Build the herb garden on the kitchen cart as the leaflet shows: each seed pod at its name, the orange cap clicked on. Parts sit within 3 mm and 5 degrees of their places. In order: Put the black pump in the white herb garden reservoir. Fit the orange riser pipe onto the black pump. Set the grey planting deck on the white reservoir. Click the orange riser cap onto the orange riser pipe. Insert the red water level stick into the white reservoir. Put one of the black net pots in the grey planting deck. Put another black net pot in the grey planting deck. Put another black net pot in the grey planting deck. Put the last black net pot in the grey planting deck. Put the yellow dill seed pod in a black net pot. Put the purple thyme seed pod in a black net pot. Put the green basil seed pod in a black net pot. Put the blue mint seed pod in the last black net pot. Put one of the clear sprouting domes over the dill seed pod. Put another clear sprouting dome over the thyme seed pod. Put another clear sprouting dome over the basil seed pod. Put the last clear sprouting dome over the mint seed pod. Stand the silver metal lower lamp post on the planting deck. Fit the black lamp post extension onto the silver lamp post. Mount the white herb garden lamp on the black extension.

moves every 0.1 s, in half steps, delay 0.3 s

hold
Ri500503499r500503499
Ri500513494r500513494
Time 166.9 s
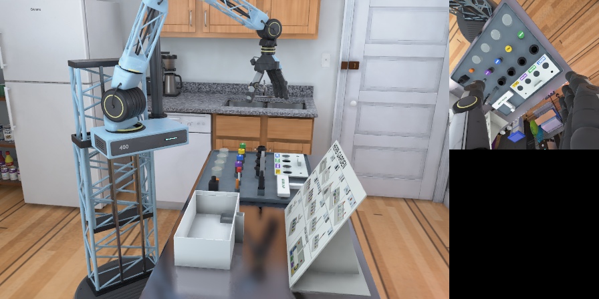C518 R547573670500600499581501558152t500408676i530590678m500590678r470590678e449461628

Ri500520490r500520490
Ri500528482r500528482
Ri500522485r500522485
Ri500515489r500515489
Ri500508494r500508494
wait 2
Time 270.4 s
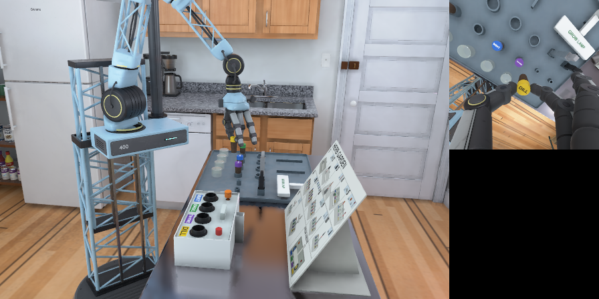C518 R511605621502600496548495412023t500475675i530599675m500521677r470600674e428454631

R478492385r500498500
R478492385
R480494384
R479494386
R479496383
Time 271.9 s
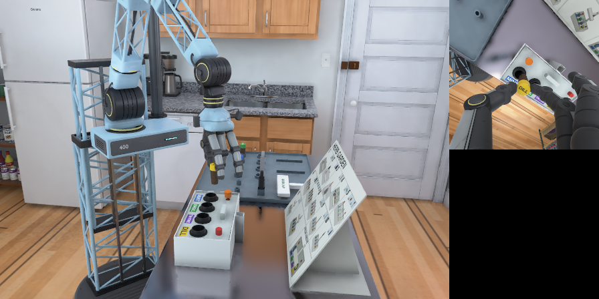C518 R494601531502600496548496412023t500475675i530594676m500521677r470594676e430460602

R479512386e502534430
R479518386
R480522389
R483526411
R489530437
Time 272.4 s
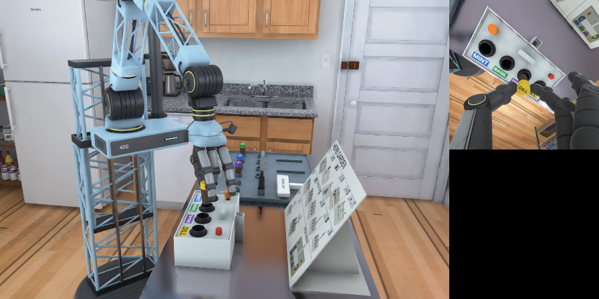C518 R488604501502600495548495412023t500475675i530594676m500521677r470594676e432468585

R493522465
hold
R500500500
hold
hold
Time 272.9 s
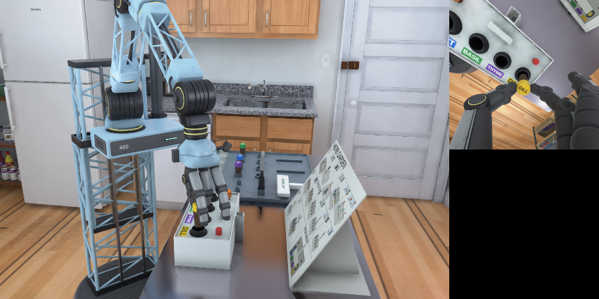C518 R485610484502600495548495412023t500475675i530594676m500521677r470594676e433477570

hold
hold
R500500503
hold
hold
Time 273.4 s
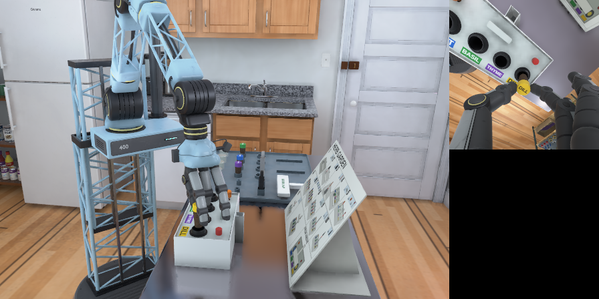C518 R485610484502600495548494412023t500475675i530594676m500521677r470594676e433477570

hold
R501504498504500501500
R501512498506500502500
R501532498
R500548500
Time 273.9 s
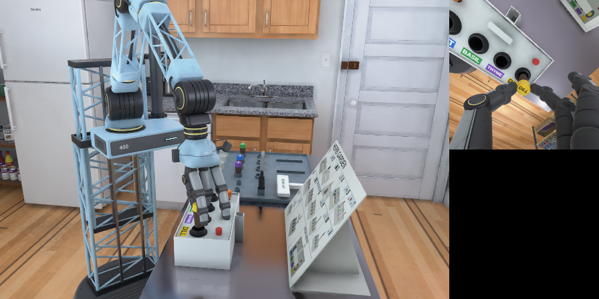C518 R485610484502600495548495412023t500475675i530594676m500521677r470594676e433477571

R500556500
R500554500t500509497m500488496
R500538500t500503499m500496499
R499518502500500500500t500499500m500501500
hold
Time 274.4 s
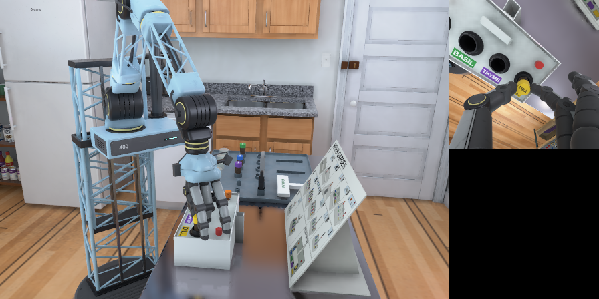C518 R485621484501600498548497412023t500475675i530594676m500521677r470594676e436481566

Rt500499500
Rt500499500m500500499
Rt500496500i500502499m500503500r500502499
Rt500494500i500511495m500506500r500511495
Ri500520489m500507500r500516491
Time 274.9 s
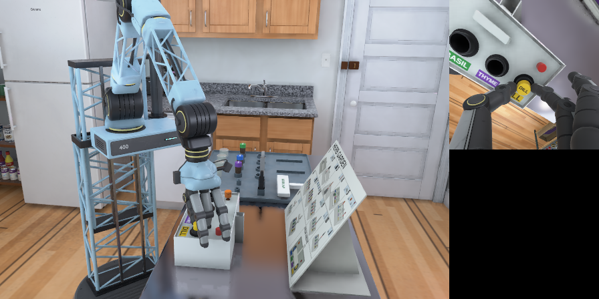C518 R485624484501600498548497412026t500473676i530594676m500523678r470594676e437483564

R500498500t500498500m500504500r500521488
R500480500i500516490r500519487
R502458501t500498500i500512491m500502500r500514490
R504450515500502500500i500509492m500503500r500508493
R508458536500506500500i500505496
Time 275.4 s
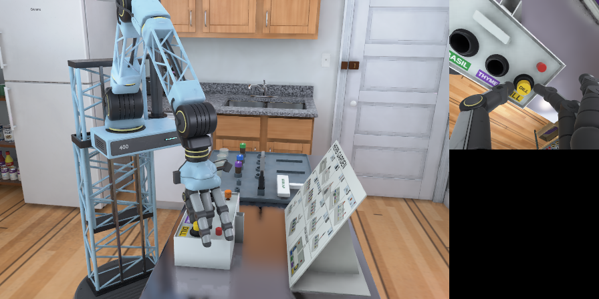C518 R485624484501600498548497412038t500468676i530612666m500529677r470613666e437483564

R516468566500510500500r500502498
R520476591500516500500
R523484608500518500500i500505496
R523490611500518500500
R523494611500518500500i500502498
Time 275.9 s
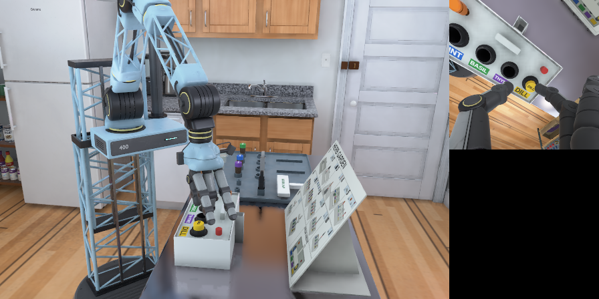C518 R487614493501600497543497410043t500466676i530621660m500532677r470624657e435477572

R523496611502520501500
R525498612502520501500
R526500610500518500500
R523502611500518500500
R523504611502518501500
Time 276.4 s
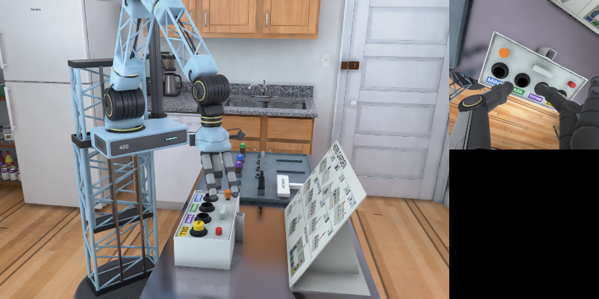C518 R494611522501600496527496404043t500466676i530624657m500532677r470624657e437467591

R523506611502518501500
R526506610500518500500
R522506613501520498500
R522506613503520500500
R523508611502518501500
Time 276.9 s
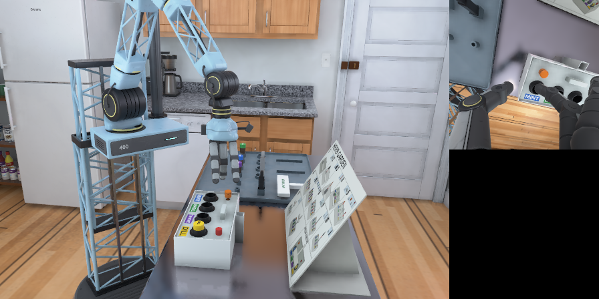C518 R500612551500600495510495401043t500466676i530624657m500532677r470624657e438461606

R523510611500518500500
R523512611500518500500
R523512611503518500500
R523514611503518500500
R523516611502518501500
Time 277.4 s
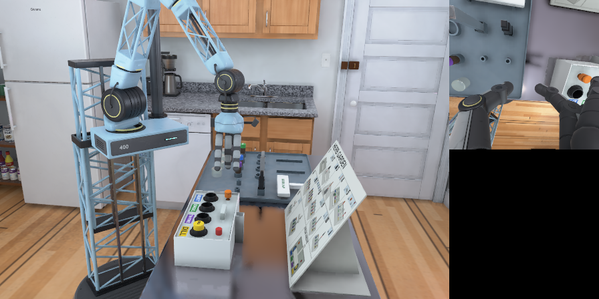C518 R506614580499600494492494400043t500466676i530624657m500532677r470624657e439459619

R520518611500518500500
R521520610500518500500
R521526607501518498500
R522530603503518500500
R517534582503514500500
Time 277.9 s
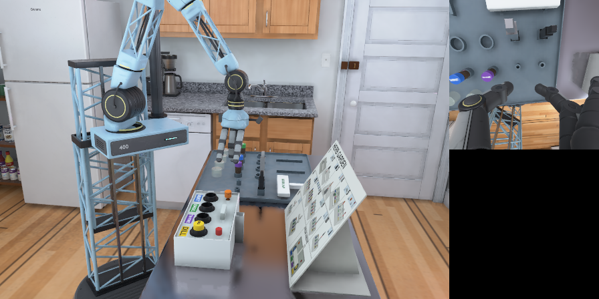C518 R512619609498600494476494403043t500466676i530624657m500532677r470624657e443459628

R512534555502510501500
R504524528
hold
hold
hold
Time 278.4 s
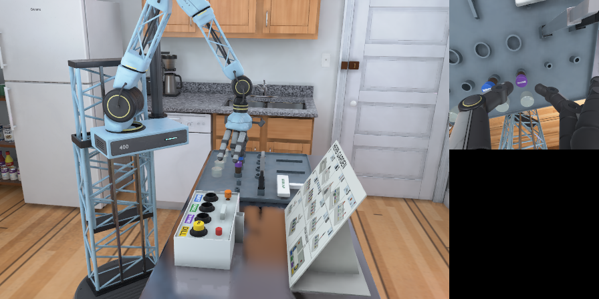C518 R517627630496600494463494407043t500466676i530624657m500532677r470624657e452462636

hold
hold
R500508500t500502500m500498500
R501518498
R501524498498500499500t500505499i500496503m500493499r500497503
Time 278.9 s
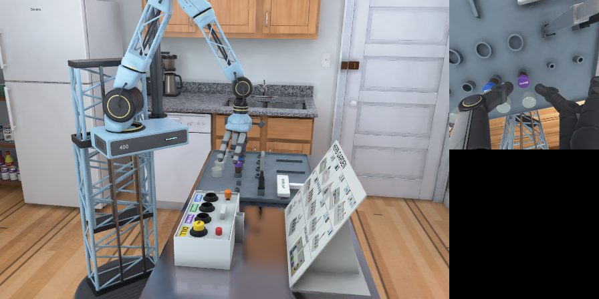C518 R517627630497600495463494407043t500466676i530624657m500532677r470624657e453462636

R500524500t500501500i500500499m500499500r500501500
R499520502t500503500i500499500m500497500r500500501
R500514500t500506499i500496504m500492499r500495504
R498508499t500502501i500502499m500499501r500500499
R498504499t500504501m500497501r500502498
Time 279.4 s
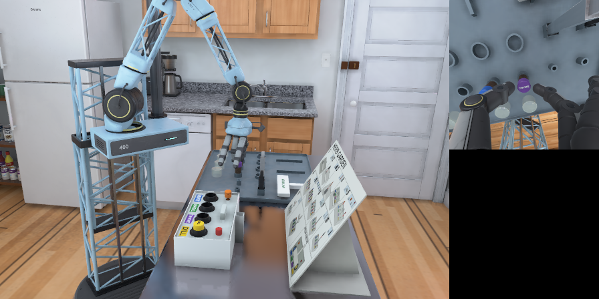C518 R517632630497600494464494407036t500469675i530622659m500528677r470624657e457464637

Rt500503501m500498501
Rt500505500m500496500
Rt500506500m500495500
Rt500503499m500496499r500499501
Rt500506497i500495504m500489496r500494505
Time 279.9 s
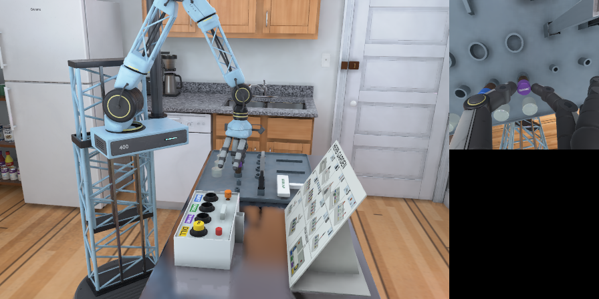C518 R517634630497600494463494407027t500474676i530624657m500524678r470624657e459465637

Rt500510496i500493506m500482493r500493506
R499498502t500511496i500493506m500482493r500492506
R499478502t500512496i500492506r500492506
R496456495i500492506r500492506
R492444470i500492506r500492505
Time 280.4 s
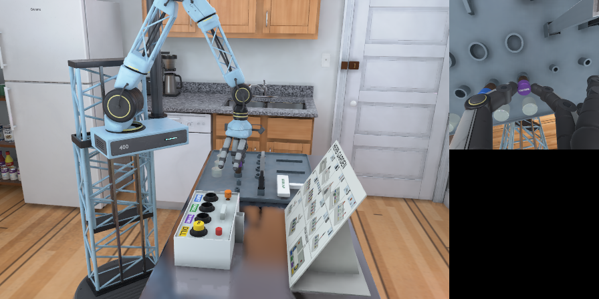C518 R517634630497600494463494407023t500476676i530620661m500522678r470619661e459465637

R485448442t500511496i500492505r500492505
R482454415i500492505r500492505
R477460399i500493504r500492505
R476466391i500493504r500492505
R475470388i500494503r500492504
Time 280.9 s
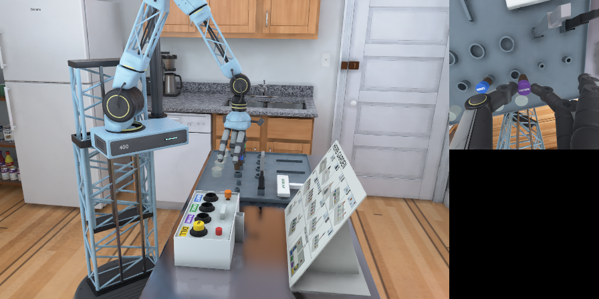C518 R515623622498600494463494407023t500476676i530608670m500522677r470608669e449461635

R475472388
R474474390i500496502r500496502
R475476388i500496502r500497501
R474480387
R475480388
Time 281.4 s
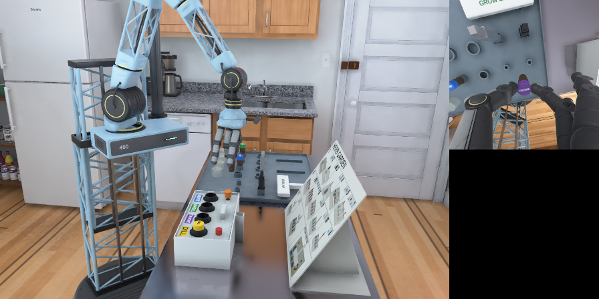C518 R508614594498600495464495407023t500476675i530599674m500522677r470597675e440458627

R473482388
R474482387
R474486387
R475488385e501510454
R475488385
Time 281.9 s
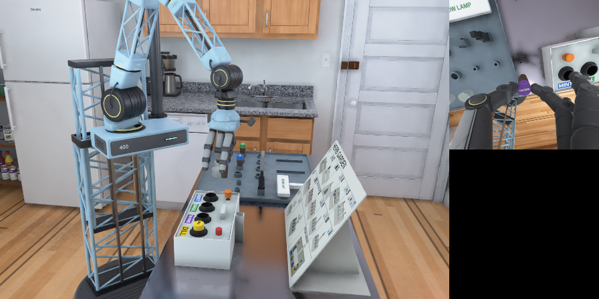C518 R501609565498600495464495407023t500476675i530596676m500522677r470594676e437458619

R475488385
R476492386497500500500
R475494385
R473498384
R474502387
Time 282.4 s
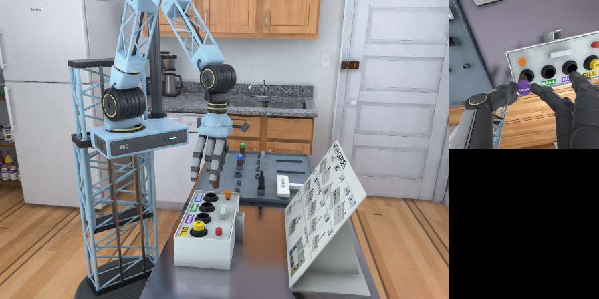C518 R495606535497600495464495407023t500476675i530596676m500522677r470594676e438461607

R476510394
R482520415
R488526445
R494518474
hold
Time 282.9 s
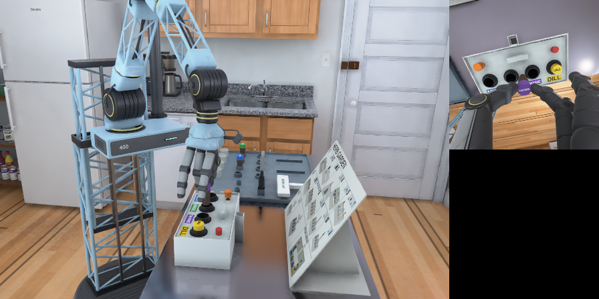C518 R488607506497600495464494407023t500476675i530596676m500522677r470594676e441468591

hold
hold
R500504500
R500512500
R500530500
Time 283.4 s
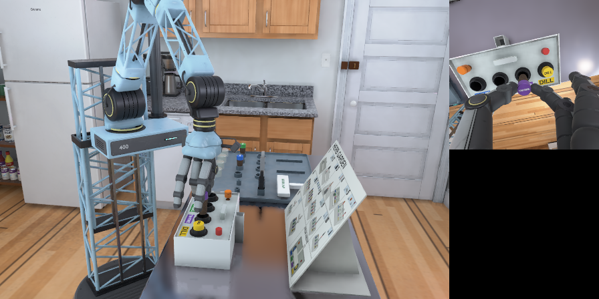C518 R487610501497600495464494407023t500476675i530596676m500522677r470594676e443471586

R500548500
R500558500
R500556500t500508498i500499500m500487496
R500538500t500503499m500495499
R499518502t500499500i500501500m500501500
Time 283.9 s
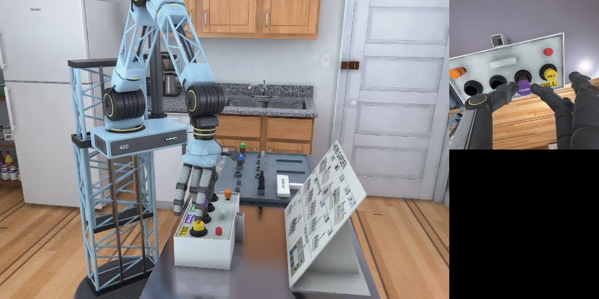C518 R487617501497600495464494407023t500476675i530596676m500522677r470594676e445473583

Ri500501500
Rt500499500
Rt500499500m500500499
Rt500497500m500502500
R500500500t500494500i500509495m500506500r500510495
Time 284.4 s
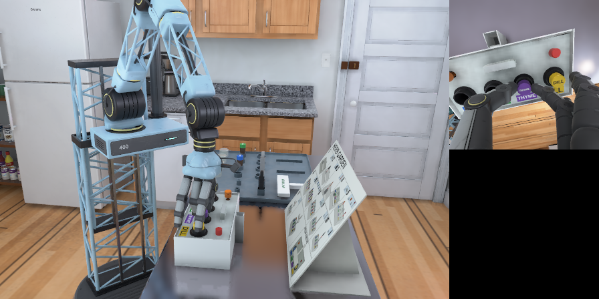C518 R487624501497600495464494407026t500474676i530596676m500524678r470594676e447476580

Ri500516491r500517491
Ri500521487m500504500r500517491
R500498500i500519487r500516490
R500480500r500514489
R502460501t500499500i500508493m500501500r500512491
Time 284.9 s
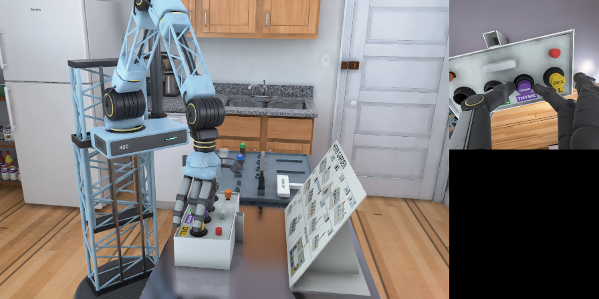C518 R487624501497600494464494407037t500469676i530607670m500529678r470606671e447476580

R504452515t500498500m500502500
R507460535r500504497
R514470562t500498500m500502500r500501499
R517478589500502500500i500501499
R521484607
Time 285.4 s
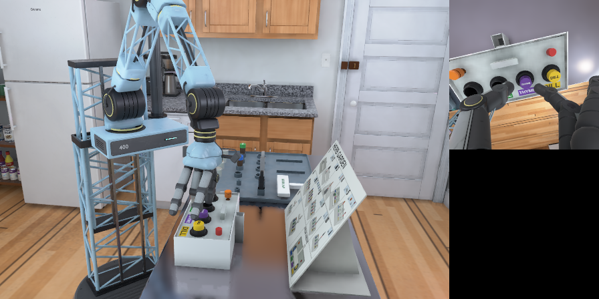C518 R488617503497600494463494407040t500467676i530623658m500531678r470624658e445474583

R521488610
R521494610
R521496610502502501500
R523496611
R523498611
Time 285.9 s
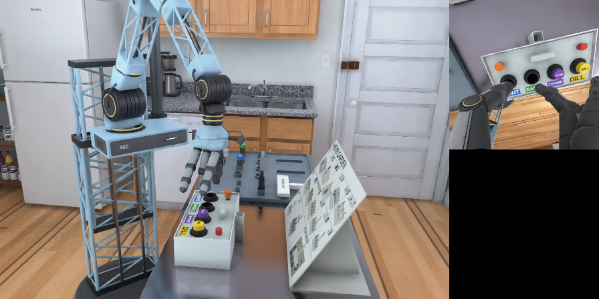C518 R493612527498600493463493408043t500466676i530625657m500532678r470624657e442465599

R521500610
R521500610501502498500
R520500611
R520502611
R520502611502502501500
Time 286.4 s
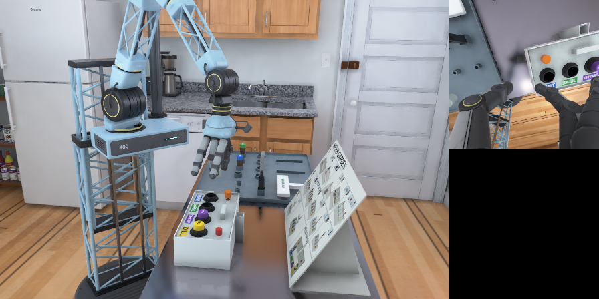C518 R499611556497600493461493408043t500466676i530625657m500532678r470624657e440460613

R521502610
R520504611
R520506611503500500500
R520506611
R519504610503502500500
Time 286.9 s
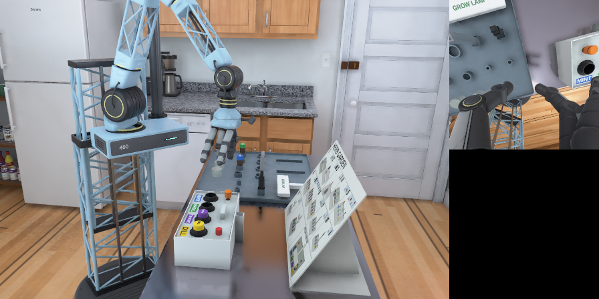C518 R504612585497600493460492409043t500466676i530625657m500532678r470624657e437457624

R517506612
R520508611
R520508611
R520508611503502500500
R519508610
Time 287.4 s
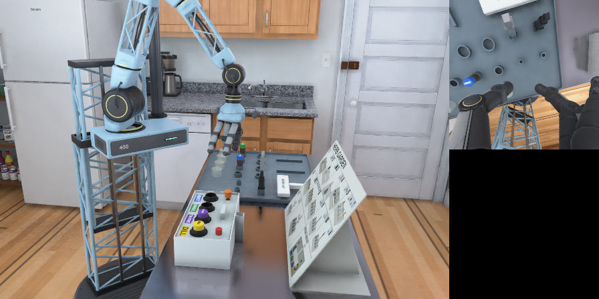C518 R509613614497600493459493409043t500466676i530625657m500532678r470624657e437456633

R519510610
R519512610502500501500
R520512611
R520512611503502500500
R519514610
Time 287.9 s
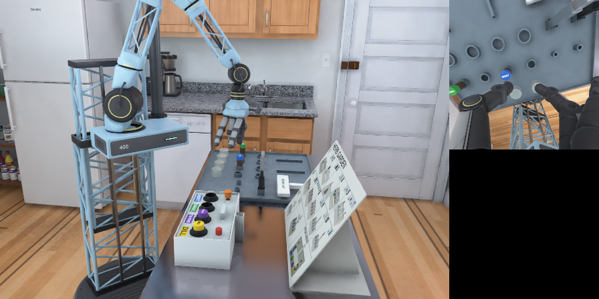C518 R515616643497600494458493410043t500466676i530625657m500532678r470624657e442458640

R519516610
R520518609
R518522607501502498500
R519524603e542526541
R513528584
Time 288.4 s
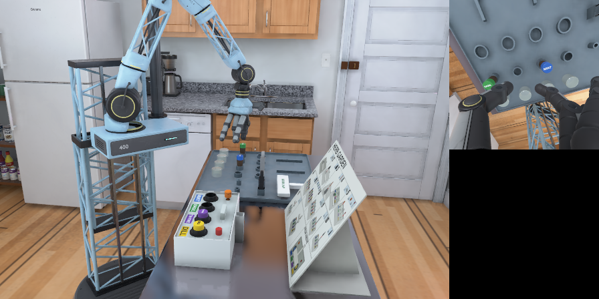C518 R520620671497600494457493410043t500466676i530625657m500532678r470624657e450461650

R509530556503500500500
R504522528
hold
R500500500
hold
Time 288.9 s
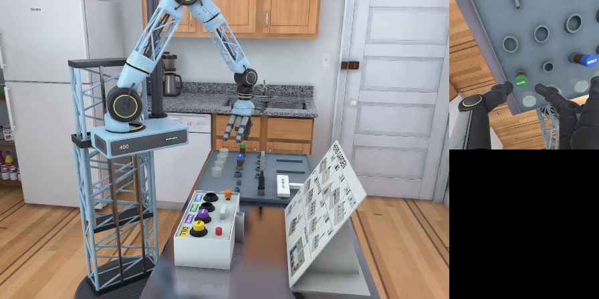C518 R524627692497600494456493411043t500466676i530625657m500532678r470624657e460468661

R500500500t500501500m500499500
R500508500
R500516500t500505499i500498502m500494499r500498502
R500524500t500502500i500501500m500498500r500501500
R500524500t500504499i500499501m500496499r500499501
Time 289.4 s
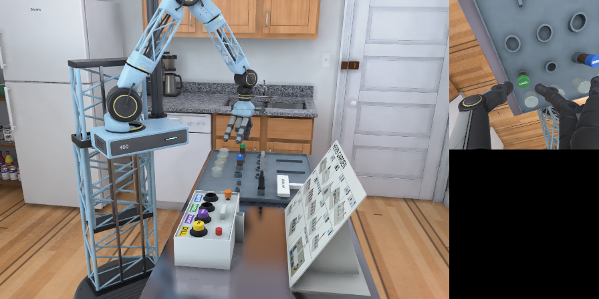C518 R524627693498600495456494411043t500466676i530625657m500532678r470624657e461468661

R498520499t500500501i500500499m500501500r500501499
R498514499
R498510499t500503500m500497501r500502498
R500506500t500505500m500493501
Rt500506500m500490501
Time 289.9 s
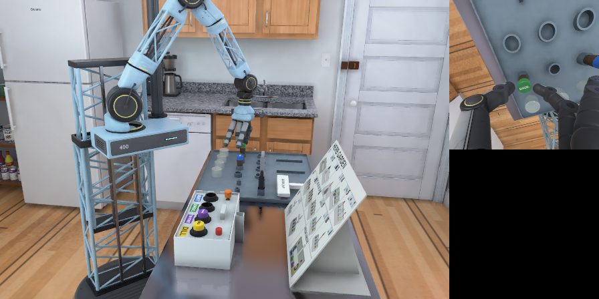C518 R524633693497600495456494410036t500469676i530621660m500528677r470623659e465471663

Rt500505500m500495500
Rt500505500m500496500
Rt500504499i500505496m500494498r500502498
Rt500507497i500501499m500487495r500498501
Rt500511496i500497503m500480492r500494505
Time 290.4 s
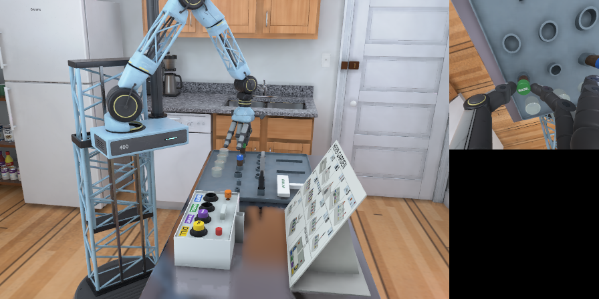C518 R524634693497600495456494410026t500473676i530619662m500523679r470622659e466471663

Rt500511496i500493506m500481493r500492506
Rt500512496i500492506r500494505
R498490499i500493505r500495503
R498468499i500495503r500498501
R495446486
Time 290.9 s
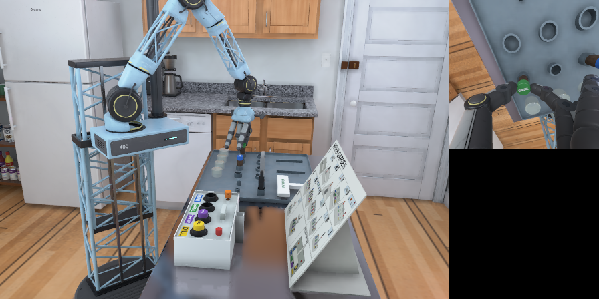C518 R524634693498600495456494410023t500475676i530616665m500521678r470612667e466471663

R489434460i500501499r500494503
R485436429
R483446408r500493504
R480458399r500493504
R478466395
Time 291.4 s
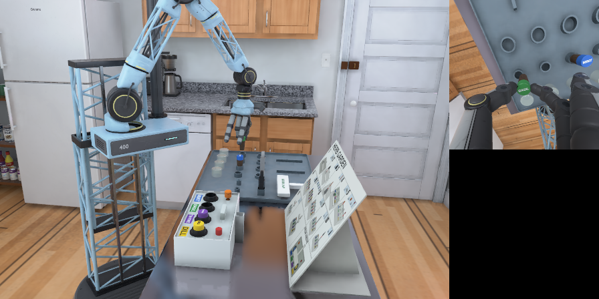C518 R523623688498600495456495411023t500475676i530603673m500521678r470606671e458466659

R476472391
R477476389
R479478390
R479480390
R478482387
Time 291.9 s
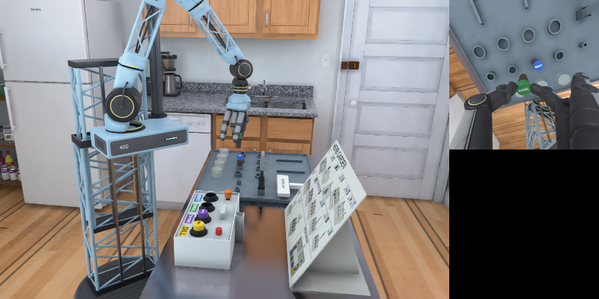C518 R517613661498600496456495410023t500475676i530603673m500521678r470598675e444459647

R478484387
R478486387
R477486389
R477488389
R478488387
